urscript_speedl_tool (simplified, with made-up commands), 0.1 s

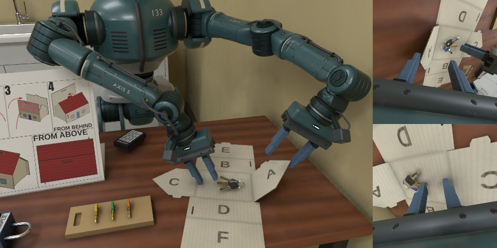R 44 459 582, 42 91 -6, -90 42 13, 30. L 215 381 558, -49 87 7, -86 -50 12, 54. Base. Camera 482, -1 47 88, 100 2 0

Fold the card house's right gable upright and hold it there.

right: speedl(in_tool([0.000, 0.000, 0.000, 0.00, 0.00, 0.00]), a=5)
right: rq_move(185)
left: speedl(in_tool([0.004, 0.037, 0.028, 0.30, -0.01, -0.02]), a=5)
left: rq_move(211)
set_base([0.000, 0.000, 0.00])
